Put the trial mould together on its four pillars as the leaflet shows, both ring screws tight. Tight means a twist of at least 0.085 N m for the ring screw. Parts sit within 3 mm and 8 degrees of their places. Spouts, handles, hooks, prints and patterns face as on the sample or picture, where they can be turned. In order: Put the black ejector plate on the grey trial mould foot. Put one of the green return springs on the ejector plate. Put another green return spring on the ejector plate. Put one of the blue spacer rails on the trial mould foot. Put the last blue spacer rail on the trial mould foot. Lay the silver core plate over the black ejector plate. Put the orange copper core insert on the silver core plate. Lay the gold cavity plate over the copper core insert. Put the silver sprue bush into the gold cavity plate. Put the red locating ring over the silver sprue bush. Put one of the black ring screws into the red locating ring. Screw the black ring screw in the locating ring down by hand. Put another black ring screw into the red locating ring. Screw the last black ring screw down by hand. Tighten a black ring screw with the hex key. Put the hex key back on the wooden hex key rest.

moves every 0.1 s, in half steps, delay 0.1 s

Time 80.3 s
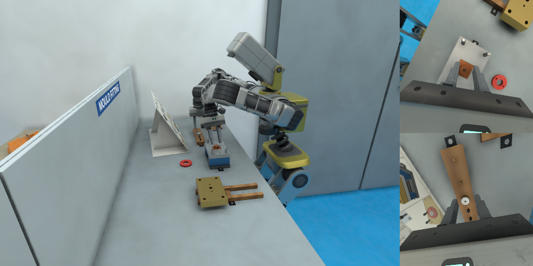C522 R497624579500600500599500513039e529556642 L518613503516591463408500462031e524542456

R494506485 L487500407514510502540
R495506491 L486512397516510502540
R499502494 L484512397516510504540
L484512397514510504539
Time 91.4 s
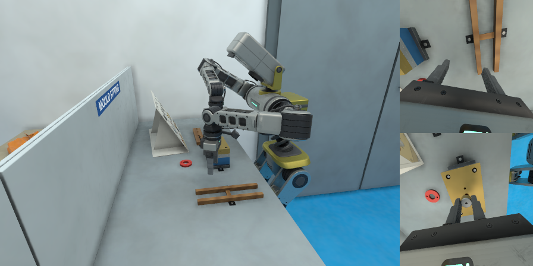C522 R518606507501600500599499514024e510535577 L510618451500600500475500403076e566556406

R500510500 L500510502500496500500
R500504500 L500504500500498500500
L500502500
hold
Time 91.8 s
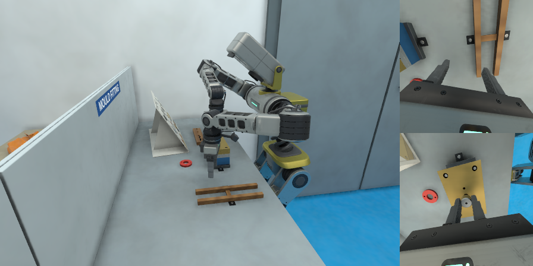C522 R518608506501600499599499514024e509536576 L510620451500600500480500402076e565556406

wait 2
R500506500
R498510500
R498512500
R500512500
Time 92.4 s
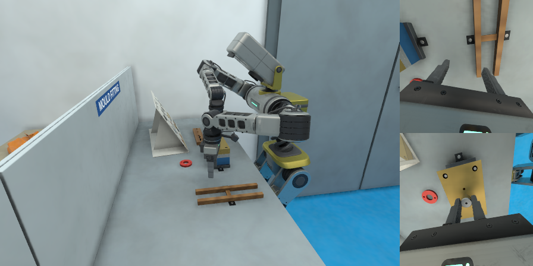C522 R518610506501600499599499514024e509537576 L510620451500600500480500402076e565556406

R500512498
R500512498
R500512500
R500512500
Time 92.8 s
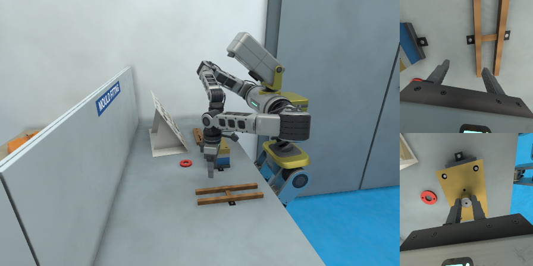C522 R518612506501600499599499514024e508538575 L510620451500600500480500402076e565556406

R500512500
hold
hold
hold
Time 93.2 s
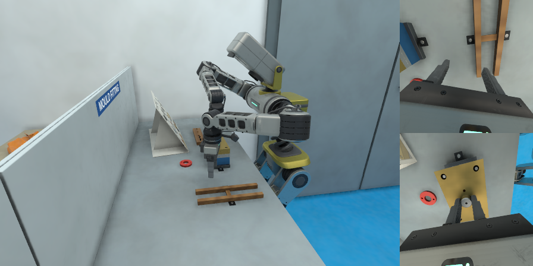C522 R518613506501600499599499514024e508538575 L510620451500600500480500402076e565556406

R500500500
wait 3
R500500500500500500510
R500500500500500500508
hold
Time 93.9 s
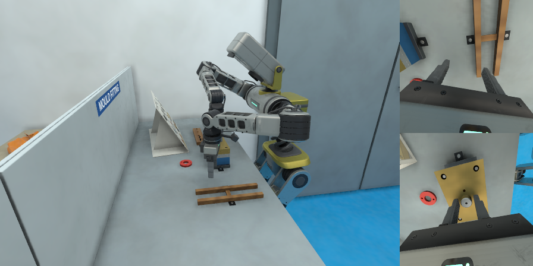C522 R517613506501600499599499514033e508538575 L510620451500600500480500402076e565556406

hold
R500498500
R500490500
R500484500
R500482500
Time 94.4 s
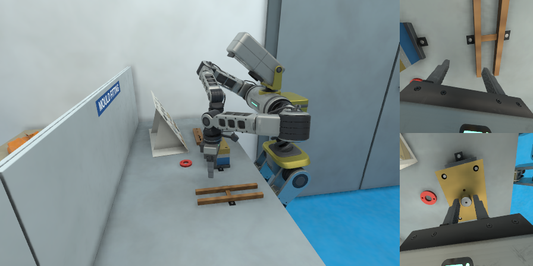C522 R518611506501600499599499514032e508538575 L510620451500600500480500402076e565556406

R500486500
R500492500
hold
hold
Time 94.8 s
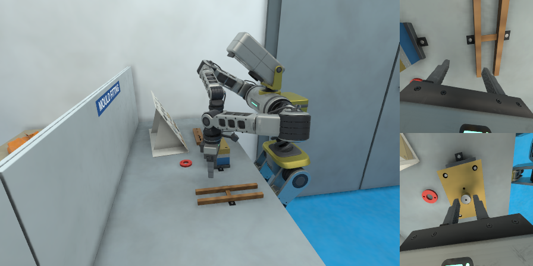C522 R518609506501600499599499514032e509537576 L510620451500600500480500402076e565556406

R500500500500500500476
hold
hold
hold
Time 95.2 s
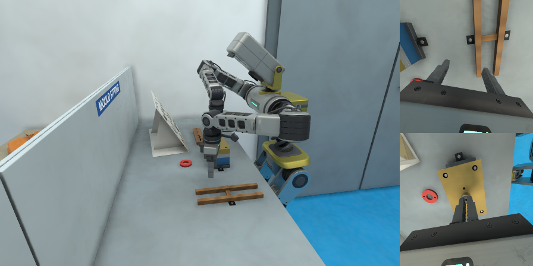C522 R518609506501600499599499514006e509537576 L510620451500600500480500402076e565556406

R500502500
R500508500
R500512500
R500514500
R500520500
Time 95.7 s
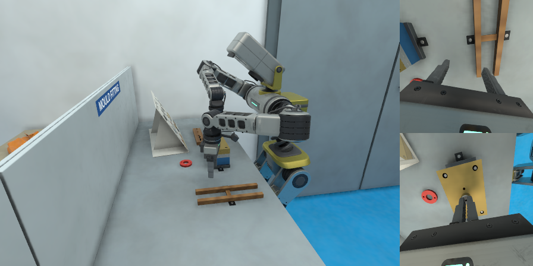C522 R518610506501600499599499514006e509537576 L510620451500600500480500402076e565556406

R500524502
R500530502
R500536502 L500502500500498500500
R500540502 L498502500
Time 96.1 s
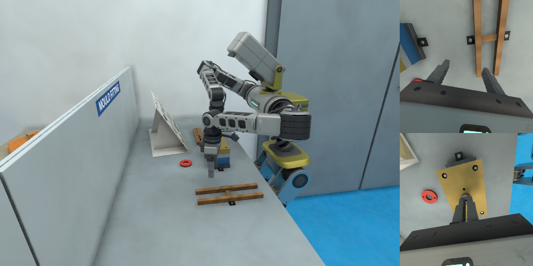C522 R518610506500600499599500514006e508537576 L510620451500600500480500402076e565556406

L496502497500500500500
L496500497
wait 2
R500530502
R500520502
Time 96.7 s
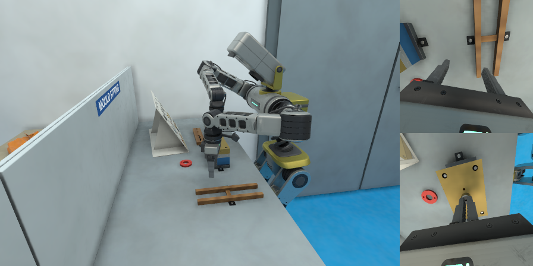C522 R518610506500600499599500514006e508538576 L510620451500600500480499402076e565557406

R500510500500500500500
R500500502 L498500502
R500486502 L490502513
R497474510 L482506528
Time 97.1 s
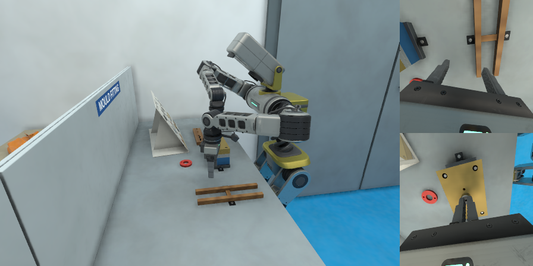C522 R518610506500600499599500514006e509537576 L510620452500600500480500402076e565557406

R489478535500498500500 L471510546
R483492564500496500516 L461514563
R476508583500496500500e499502583 L451518574
R473520591500496500500e502508589 L449518578
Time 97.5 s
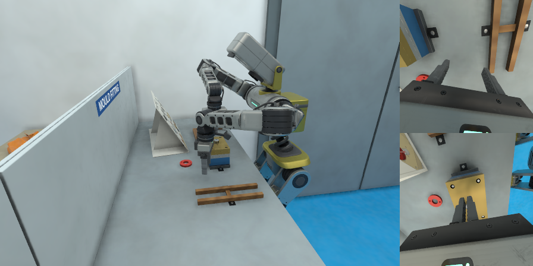C522 R515607516500600499599500515006e509536584 L503623463500600500480500402076e554554411

R475526593500496500500e505516592 L448518580
R475526593500496500500e510524590 L448518582
R475526593502496500500e516524589 L448518582502500500500
R475526593502496500500e522526586 L448516580
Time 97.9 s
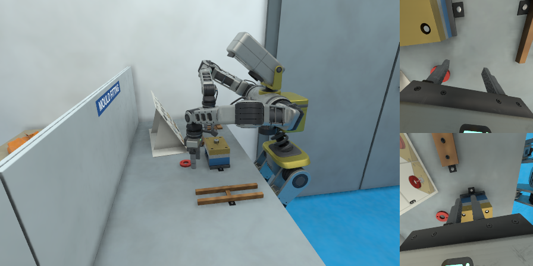C522 R509612536500600499598500518022e510539604 L491627480500600500480500402076e537553425

R475526591502494500500e527530583 L452516572
R475526591e533532581 L459514565
R476524585502496500500e536530574 L472510544
R477520576502496500500e536528564 L482506526
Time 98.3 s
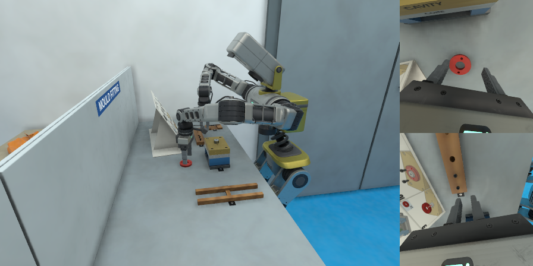C522 R504618556500600500598500522022e516546623 L482630496501600500480500402076e525555440

R485514552e526520544 L490504511
R492510531 L495502505
R496504516 L498500502
R497502508
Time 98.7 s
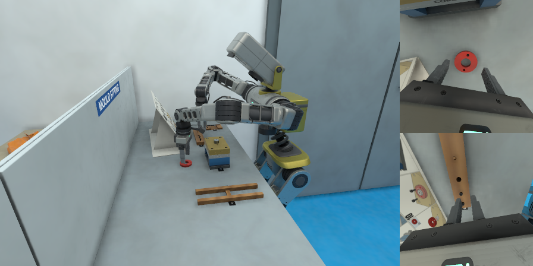C522 R501620566500600500597500523022e522551633 L480630498500600500480500402076e523556443

R499502504
R500500502
R500500500
hold
hold
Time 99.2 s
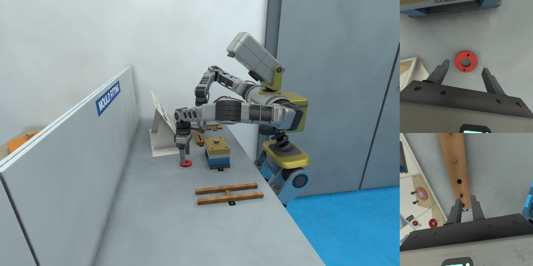C522 R501621567500600500597500523022e522551634 L480630498500600500480500402076e523556444

L500518502500502500500
L502534502
L502536500
L502528500
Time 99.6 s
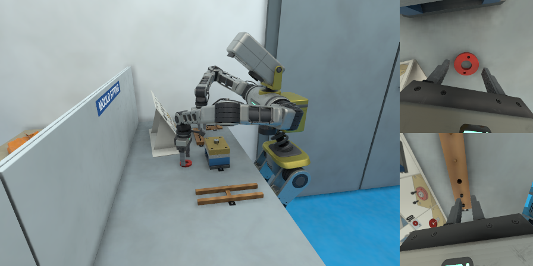C522 R501621567500600500597500523022e522551634 L480635498500600500479500402076e522558444

L500516500
L500508500
hold
L500500500
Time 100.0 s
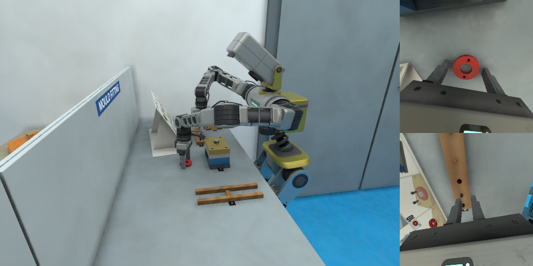C522 R501621567500600500597500523022e522551634 L480638498500600500479500402076e522560444

L500500500500500500460
L500500500500500500460
L500500500500500500460
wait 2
L500500500500500500460
L500500500500500500490
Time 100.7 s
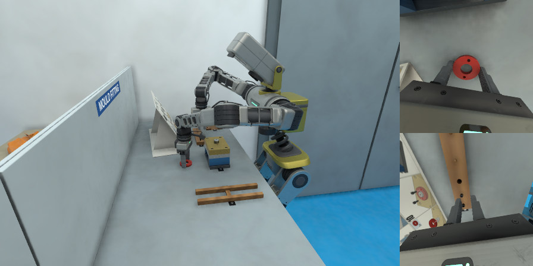C522 R501621567500600500597500523022e522551634 L480638498500600500479500402059e522560444

L500500500500500500490
L500500500500500500490
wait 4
L500482500500508500500
L502464500500516500500
L504450503500526500500
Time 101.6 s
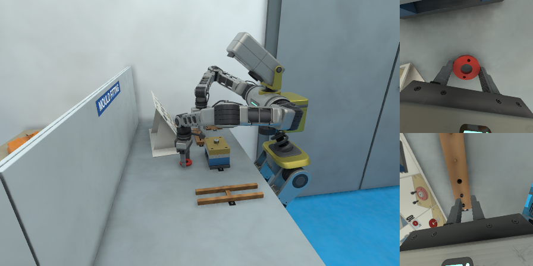C522 R501621567500600500597500523022e522551634 L480636498500600500475500403059e522560444

L510444501500534500500
L516440504500536500500e513466492
L524444503500536500500
L529448506500536500500
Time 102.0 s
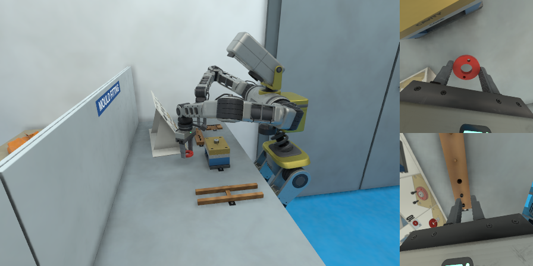C522 R501621567500600500597500523022e522551634 L483624499500600500452500412059e524554442

L535452507500536500500
L541456508500536500500
L547462511500536498500
L551468511500534498500
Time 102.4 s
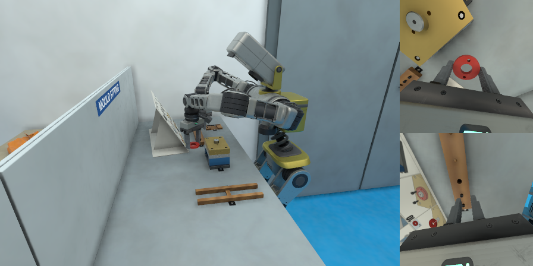C522 R501621567500600500597500523022e522551634 L491614500500600500430500429059e528549439

L553474511500534500500
L555476512500536500500
L555476512500536498500
L553476511500536498500
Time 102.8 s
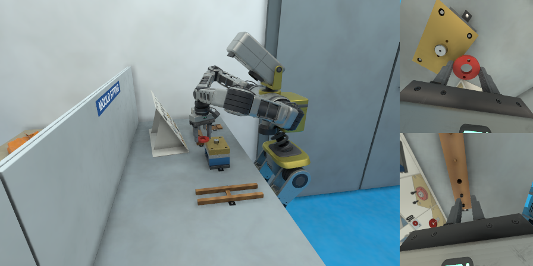C522 R501621567500600500597500523022e522551634 L503608503500600500413500450059e530546437

L553478511498536500500e510482497
L555486512498536500500e510482497
L551496511500534500500
L531510506500524498500
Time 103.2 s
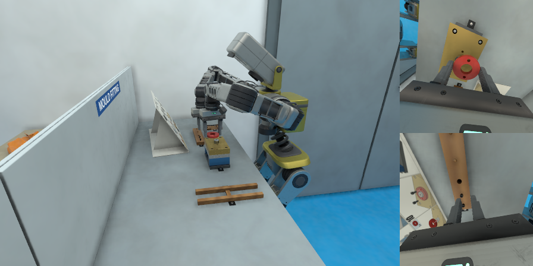C522 R501621567500600500597500523022e522551634 L515604505500600499403500475059e533543436

L514520502500516498500
L504518501
L500510500500504500500
hold
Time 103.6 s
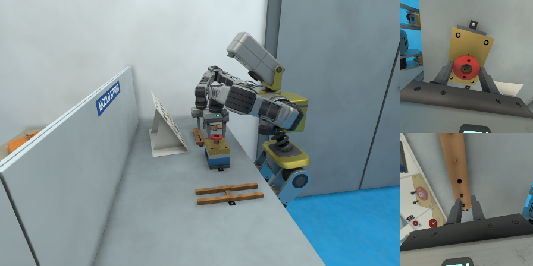C522 R501621567500600500597500523022e522551634 L518608506501600500401501486059e532544436

hold
hold
hold
L500500500
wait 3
L502504502502502500500
L502508502
L500510500
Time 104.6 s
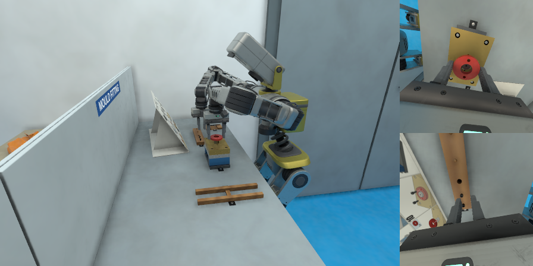C522 R501621567500600500597500523022e522551634 L518609506501600500401501487059e532545436

L500510500
L500510500
L500512500
L500512502
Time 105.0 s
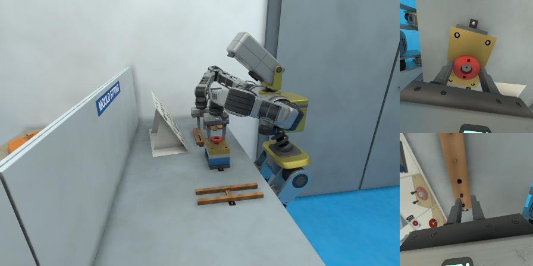C522 R501621567500600500597500523022e522551634 L518611506501600500401501487059e531546436

L500510502
L500510500
L500510500
hold
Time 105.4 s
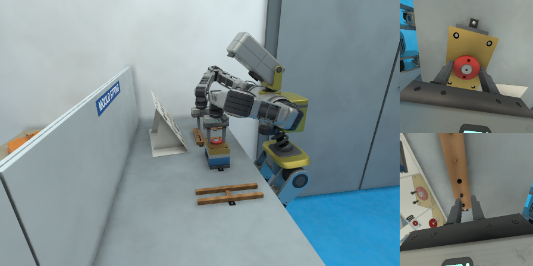C522 R501621567500600500597500523022e522551634 L518614506501600500401501487059e530547436

hold
L500500500
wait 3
L500500500500500500510
L500500500500500500507
hold
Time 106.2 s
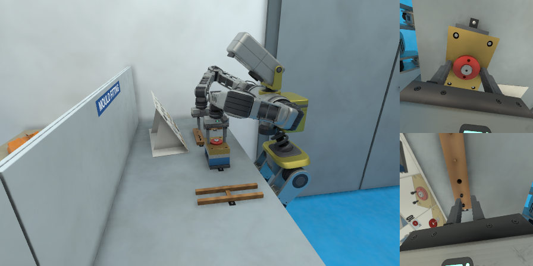C522 R501621567500600500597500523022e522551634 L518614506500600500401501487069e530548436

hold
L500494500
L500478500500504500500
L500460500500512500500
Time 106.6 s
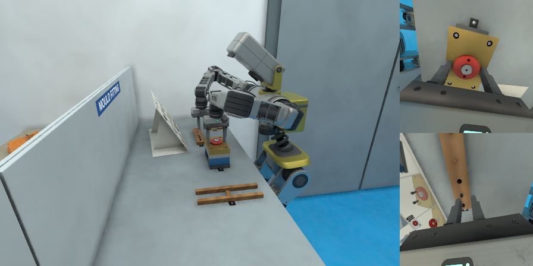C522 R501621567500600500597500523022e522551634 L518613506501600500401501488066e530547436

L498446500500524500500
R499502496 L488444498500532500500
R498506484500498500500 L469454492500534500500
R494510469 L456472482500534500500
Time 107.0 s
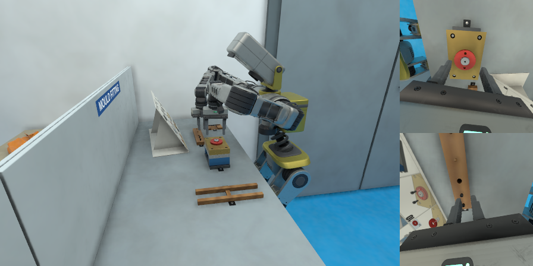C522 R500621566500600500597500523022e522551634 L516602506500600500400500507066e532544436

R492516454 L454488467500536500500
R493516451498500498500 L468498455500536500500
R495512463 L494500445500536500500
R497506477 L513500439500536500500e537512451
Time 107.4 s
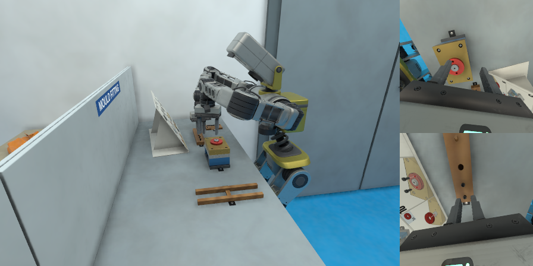C522 R499624557501600500597499524022e516551626 L508599498501600501405501533066e533547432

R500504488 L521498438500534502500
R499502494 L523498439500534500500
L523500439500536500500
L521500438500536500500
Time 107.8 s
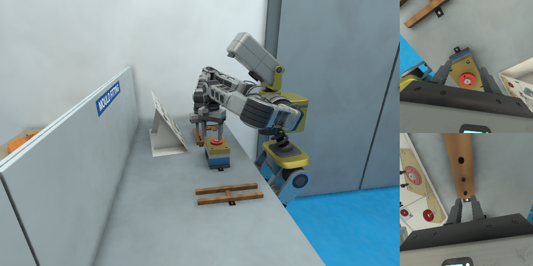C522 R499625555501600500597499524022e514551623 L512599485500600501417500556066e542551421

L521500438500536500500
L523500439498534500500
L523500439498534500500
L521498436500536500500
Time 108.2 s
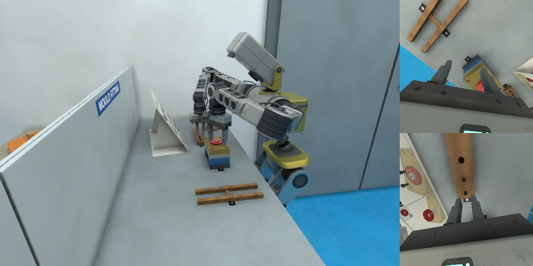C522 R499625555501600500597499524022e514551623 L517599471500600500435500576066e553556411

L521498436500536500500e561516470
L523500439498536500500
L523500439498536500500
L521504440500534500500
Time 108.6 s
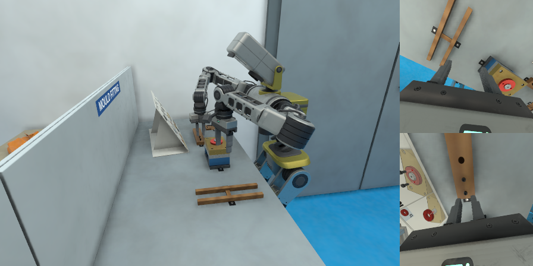C522 R499625555501600500597499524022e513551623 L522599457500600500458500591066e566560405

L520512442500534500500
L517522452498534500500
L510528473498526500500
L503526490500518500500
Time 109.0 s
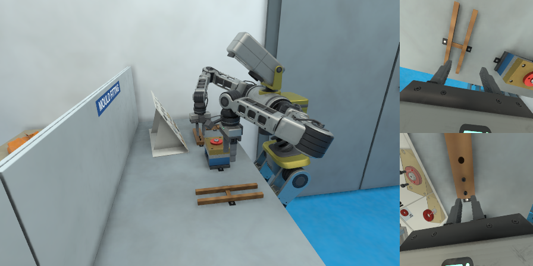C522 R499625555501600500597499524022e513551623 L526602446500600500482500598066e578566401

L500514498
hold
hold
R500518498500500502500
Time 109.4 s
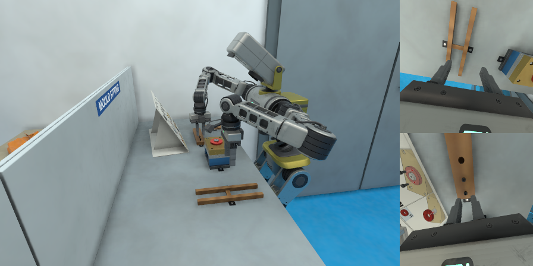C522 R499625555501600500597499524022e514551623 L526605445500600500487499599066e580567401

R500534498
R500534498
R500526498
R500516500
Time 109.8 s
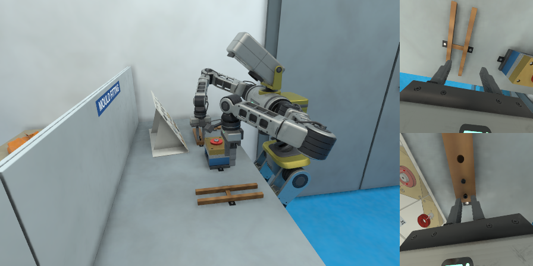C522 R499631554500600500597500524022e512553622 L526605445500600500487500599066e580567401

R500508500
hold
hold
R500500500500502500478
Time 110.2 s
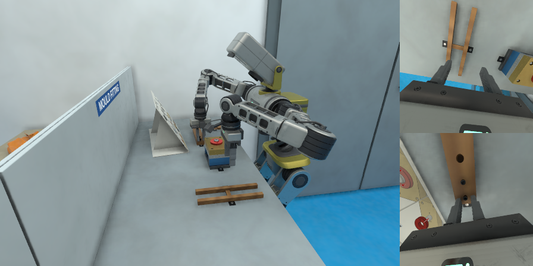C522 R499632554500600500597500524022e512554622 L526605445500600500487500599066e580567401

hold
hold
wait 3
R500482500e506484501
R501460496500498502500
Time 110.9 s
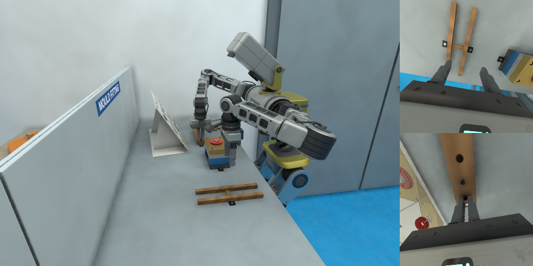C522 R499632554500600500597500523009e512554622 L526605445500600500487500599066e580567401

R506436485500492502500 L500500500
R512422469500486500500
R522428445500484498500
R529446419500484498500
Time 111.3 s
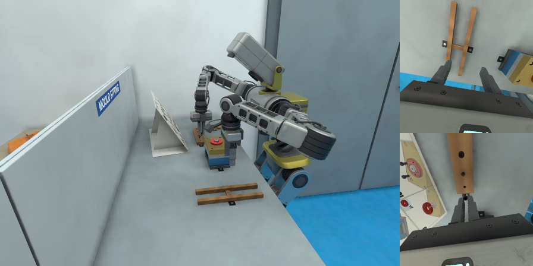C522 R500620551499600499596501529009e513548620 L526605446500600500487500599066e580567401

R533460406500482500500e478464412
R536466402500482500500e483466407
R538468402500484500500
R536470402500484500500
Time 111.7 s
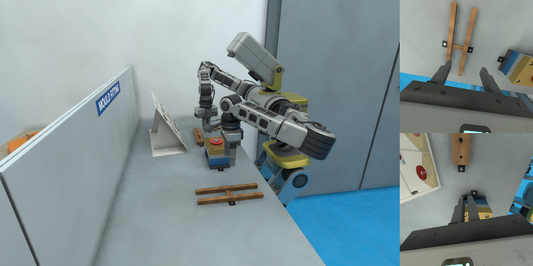C522 R507610532500600500591500541009e509540603 L526605445500600500487500599066e580567401

R536470402498482500500
R536472404498482500500
R535480410500484500500
R529492421500486500500e513494421
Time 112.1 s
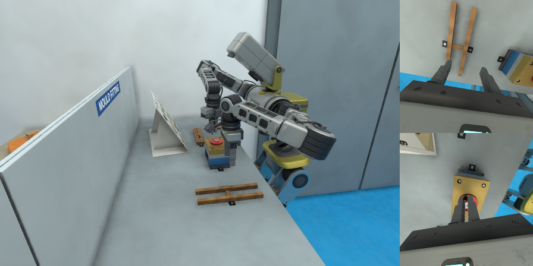C522 R515603511500600500585500552009e508537582 L526605445500600500487500599066e580567401

R517508450498490500500e507500450
R507520481
R500520498498498500500
R500512500
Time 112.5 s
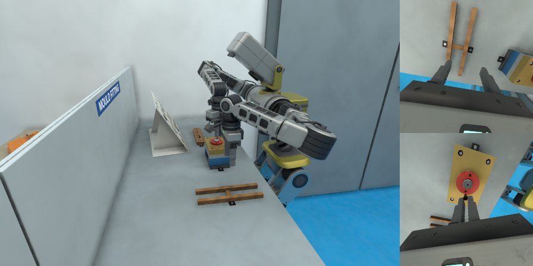C522 R520604499500600500581500558009e509537570 L526605445500600500487500599066e580567401

R500504500
R500502500
hold
hold
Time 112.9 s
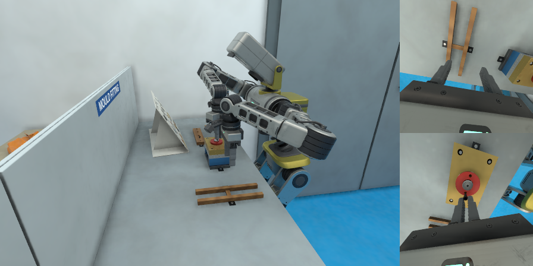C522 R520606499500600499581501559009e509538570 L526605445500600500487500599066e580567401

hold
R500504500
R500508500502500500500
R500512500502500498500
R500512500502500498500
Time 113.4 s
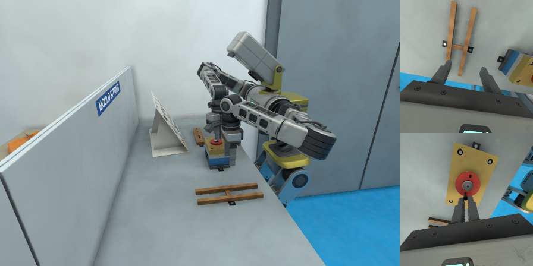C522 R520607499500600500581500559009e509539569 L526605445500600500487500599066e580567401

R498510500
R498510500
R500512500
R502514500
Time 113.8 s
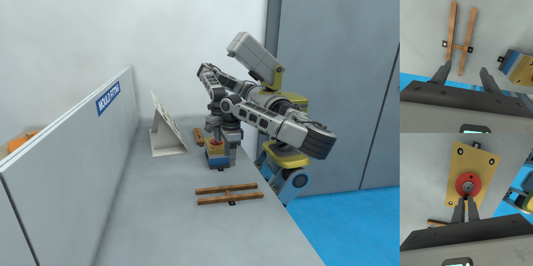C522 R519609499501600501581499559009e509540569 L526605445500600500487500599066e580567401

R500512500
R500508500
R500504500
hold
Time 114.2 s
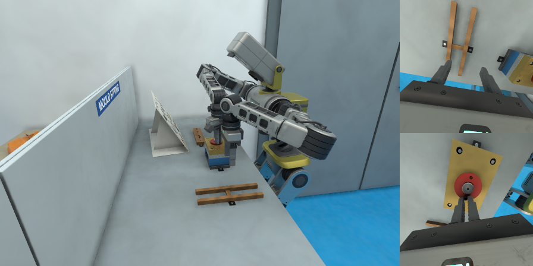C522 R520611499501600501581499559009e508541568 L526605446500600500487500599066e580567401

hold
R498504500500520500500
R496504499500544500500
R496504499500568500500
R494504499500584500500
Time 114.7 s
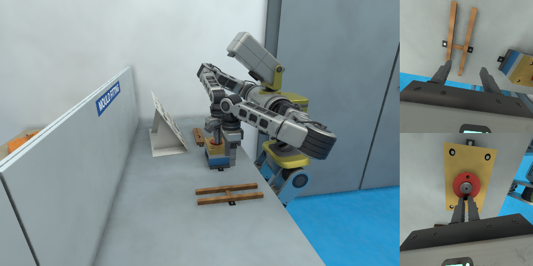C522 R519611499501600500592499540009e509540568 L526605445500600500487500599066e580567401

R494504499500576500500
R496504499500556500510e512482498
R498504500500532500506
hold
